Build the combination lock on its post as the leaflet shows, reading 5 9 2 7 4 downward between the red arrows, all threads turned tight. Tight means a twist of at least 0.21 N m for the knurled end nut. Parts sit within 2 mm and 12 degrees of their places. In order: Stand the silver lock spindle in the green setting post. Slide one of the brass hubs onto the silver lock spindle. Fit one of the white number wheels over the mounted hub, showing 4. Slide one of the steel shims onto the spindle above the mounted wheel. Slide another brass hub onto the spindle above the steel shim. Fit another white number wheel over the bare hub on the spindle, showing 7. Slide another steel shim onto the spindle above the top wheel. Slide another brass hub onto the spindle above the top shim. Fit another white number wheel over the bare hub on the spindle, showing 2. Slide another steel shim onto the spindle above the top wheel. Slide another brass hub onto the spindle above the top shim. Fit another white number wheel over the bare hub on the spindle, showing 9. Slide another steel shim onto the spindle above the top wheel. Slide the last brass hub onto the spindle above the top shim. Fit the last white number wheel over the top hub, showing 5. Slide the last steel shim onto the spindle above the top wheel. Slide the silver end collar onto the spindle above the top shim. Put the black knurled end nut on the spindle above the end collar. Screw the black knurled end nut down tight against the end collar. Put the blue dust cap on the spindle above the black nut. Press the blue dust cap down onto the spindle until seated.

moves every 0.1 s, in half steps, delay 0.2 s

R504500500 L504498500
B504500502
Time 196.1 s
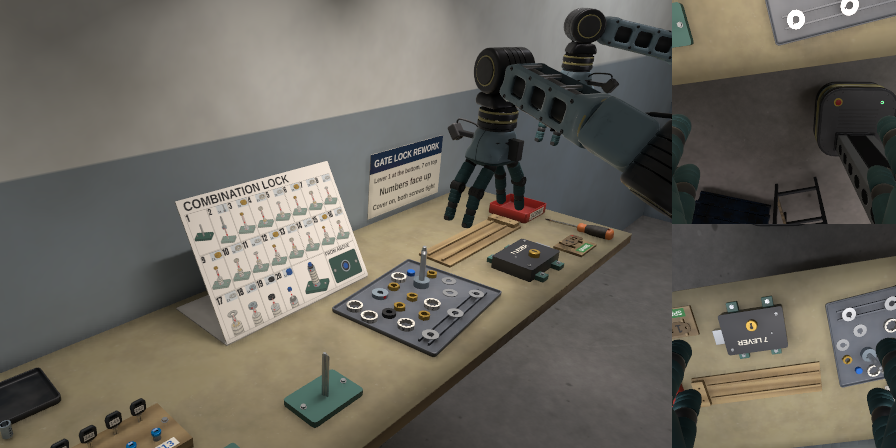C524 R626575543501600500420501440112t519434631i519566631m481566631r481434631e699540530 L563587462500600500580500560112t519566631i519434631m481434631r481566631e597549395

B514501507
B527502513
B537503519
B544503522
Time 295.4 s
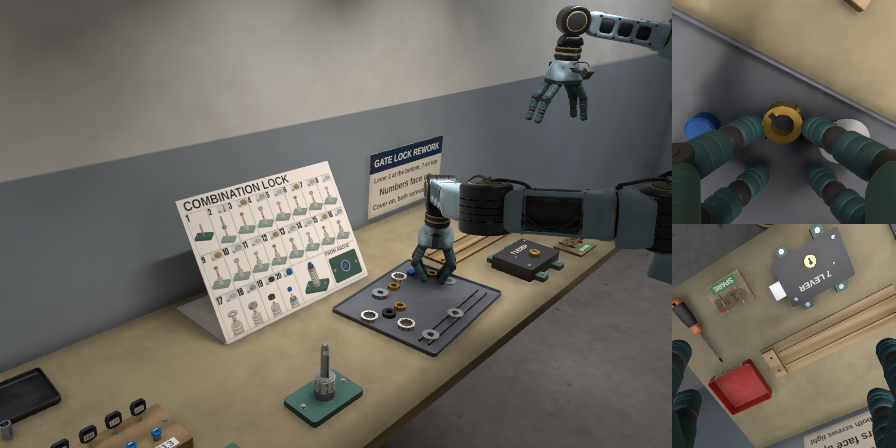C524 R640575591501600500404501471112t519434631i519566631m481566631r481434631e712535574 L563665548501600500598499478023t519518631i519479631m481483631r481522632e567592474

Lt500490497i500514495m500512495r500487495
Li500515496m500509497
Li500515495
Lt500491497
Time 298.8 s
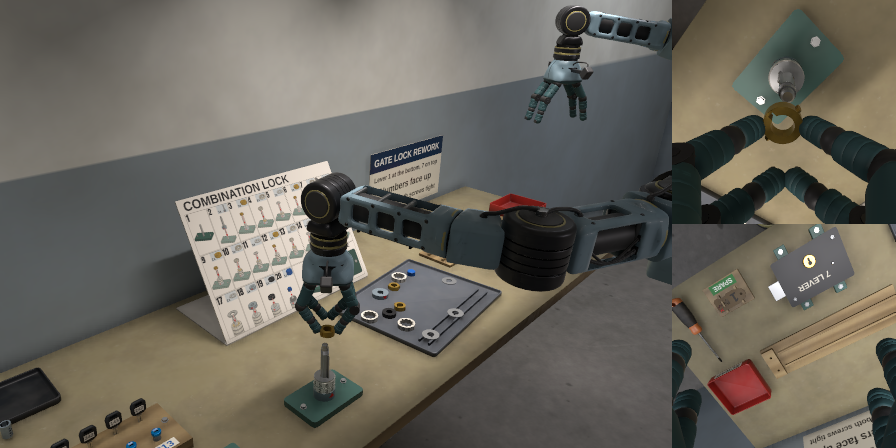C524 R639575591501600500404501471112t519434631i519566631m481566631r481434631e712535574 L498634448500600500400500501019t519517630i519481631m481494627r481508628e567582413

L502498498500498500500
hold
hold
hold
hold
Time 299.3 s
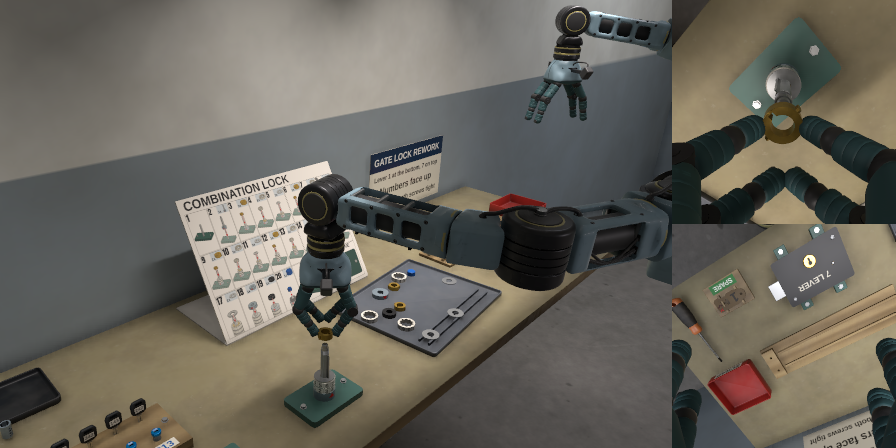C524 R639575591501600500404501471112t519434631i519566631m481566631r481434631e712535574 L498634447500600500400500498019t519517630i519481631m481494627r481508628e567582414

L504496502
hold
hold
L504498502
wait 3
L504504494
L501510488
L501516488
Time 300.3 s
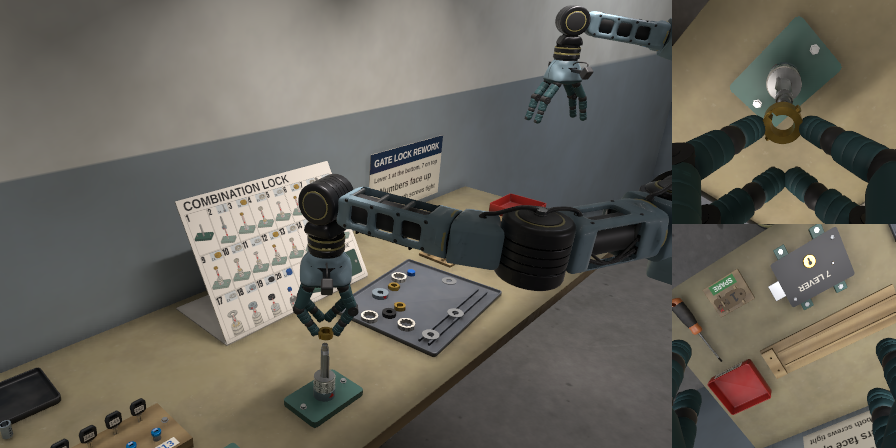C524 R639575591501600500404501471112t519434631i519566631m481566631r481434631e712535574 L498634448500600500400500498019t519517630i519481631m481494627r481508628e567582413

L501518492
L504522498
L504528500
L504534500
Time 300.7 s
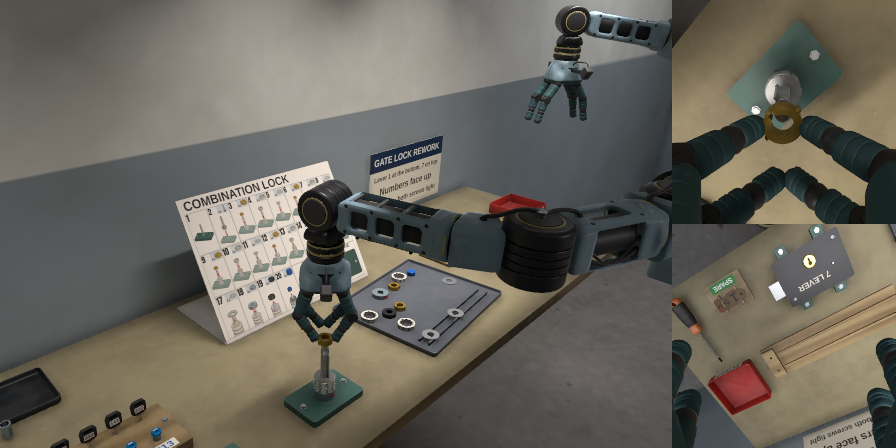C524 R639575591501600500404501471112t519434631i519566631m481566631r481434631e712535574 L498637446500600500400500498019t519517630i519481631m481494627r481508628e567582413

L504542500
L502554500
L502560500
L504556500
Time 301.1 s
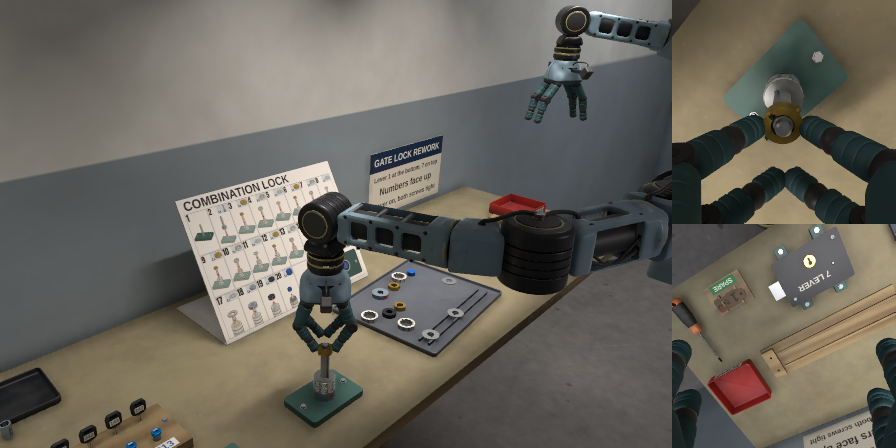C524 R639575591501600500404501471112t519434631i519566631m481566631r481434631e712535574 L498644446500600500400500498019t519517630i519481631m481494627r481508628e567584413

L504544500500500500500e495504508
L504528500e496502506
Le496498506
hold
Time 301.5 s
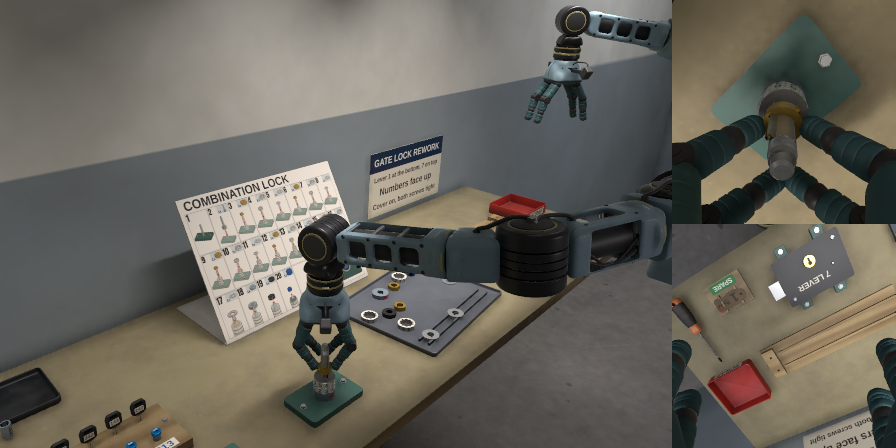C524 R639575591501600500404501471112t519434631i519566631m481566631r481434631e712535574 L498652446500600500400500498019t519517630i519481631m481494627r481508628e567585414

hold
hold
hold
Lt500493498i500511496m500502499r500498499
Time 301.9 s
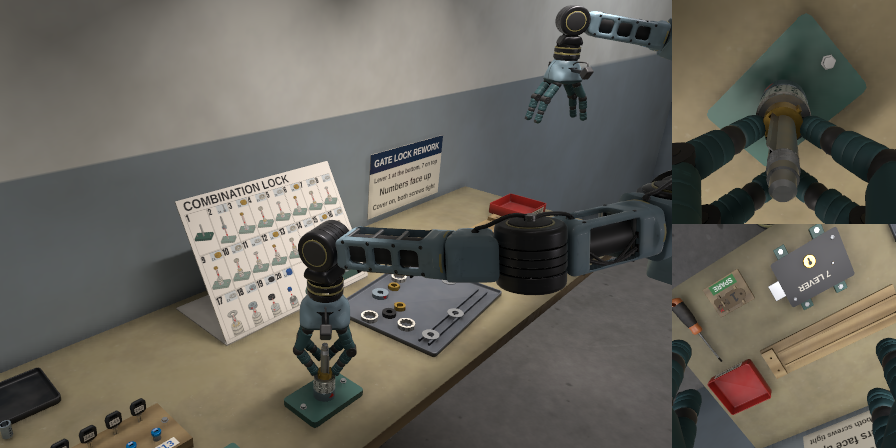C524 R639575591501600500404501471112t519434631i519566631m481566631r481434631e712535574 L498653446500600500400500498020t519517631i519481631m481494627r481508628e566585414

Lt500498500i500504499m500501500r500499500
Lt500501500i500499500m500499500r500501500
L502494500t500503500i500497500m500497500r500503500
L502474500t500505500i500495500m500495500r500505500
L502446500t500508500i500492500m500487502r500512502
L504408502t500505500i500496500m500486503r500513503
L510382507t500502500i500499500m500488503r500511503
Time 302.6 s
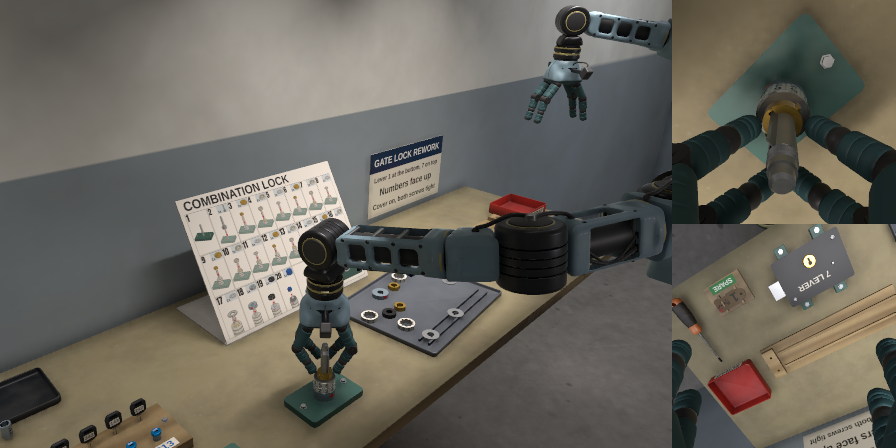C524 R639575591501600500404501471112t519434631i519566631m481566631r481434631e712535574 L498650446500600500400500499031t519523631i519476631m481488628r481513628e567584414

L532390536500496500500m500492502
L556420566500494500500r500504501
L578464595500490500500
L591504610500488500500
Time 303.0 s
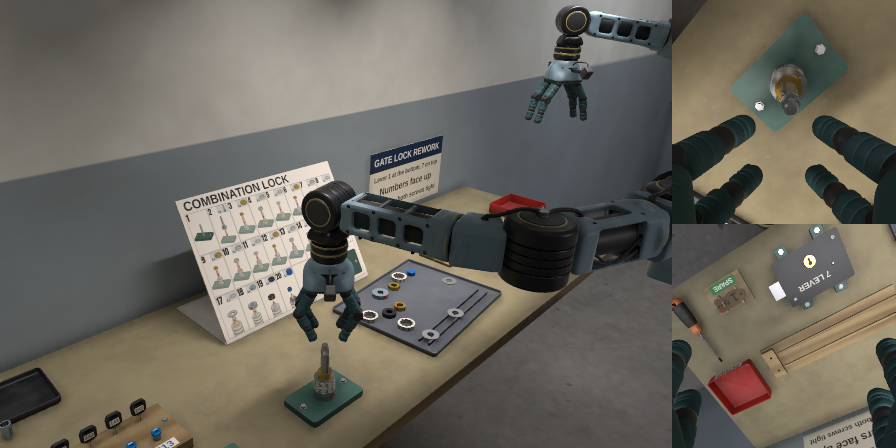C524 R639575591501600500404501471112t519434631i519566631m481566631r481434631e712535574 L501634451500600500400500497034t519525631i519475631m481477631r481523631e568581412

L596536616500488498500m500499500
L598558616500488498500
L598570616502488498500
Re498500498 L598574616502488498500e483506539
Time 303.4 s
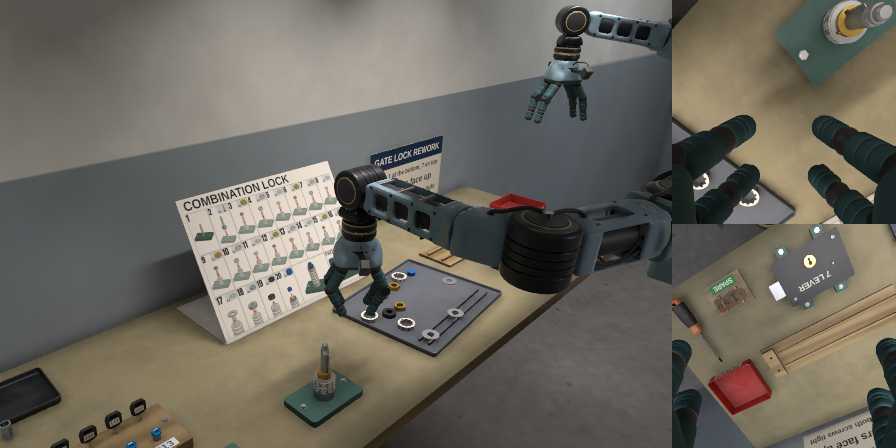C524 R639575591501600500404501471112t519434631i519566631m481566631r481434631e712535574 L515637468499600499400499491034t519525631i519475631m481475631r481525631e568582412

L596576614502488498500e479506549
L593574610502488500500e476506558
L585568599502488500500
L574560583
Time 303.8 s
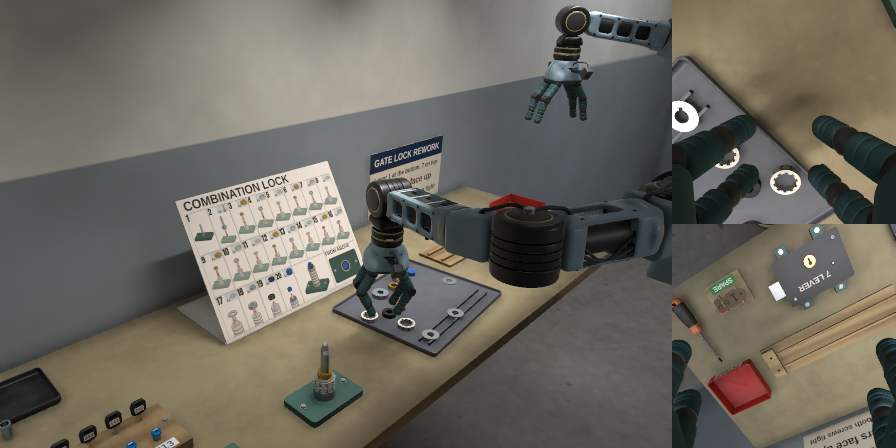C524 R639575591501600500404501471112t519434631i519566631m481566631r481434631e712535574 L529649486500600500401499484034t519525631i519475631m481475631r481525631e565583419

L556544562502494498500
L541530543
L524518525
L513508511
